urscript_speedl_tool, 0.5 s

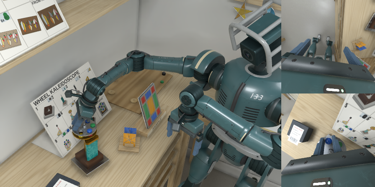R -220 928 1003, -43 90 -11, -26 0 96, 26. L 198 807 809, 0 100 0, -69 0 72, 110. Base. Camera 1145, 4 60 80, 100 -6 0

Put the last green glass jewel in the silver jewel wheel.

speedl(in_tool([0.005, 0.020, -0.046, -0.01, -0.04, 0.02]), a=5) # right
rq_move(179) # right
speedl(in_tool([0.000, 0.000, 0.000, 0.00, 0.00, 0.00]), a=5) # left
rq_move(0) # left
set_base([0.000, 0.000, 0.000])
